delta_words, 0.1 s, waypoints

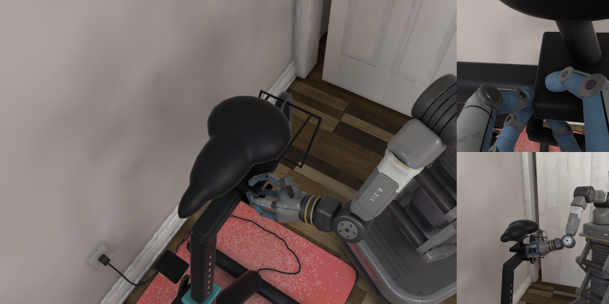R -36 853 414, -86 28 43, 49 71 51, 16, tips 0 -6 120, 24 0 122, 0 23 123, -6 0 120. Camera 1750, -9 85 52, 99 10 0

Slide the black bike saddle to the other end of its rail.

R right 3 down 1 away 3 tipright 1 close 14t501516489i466502478m502466477r524502481
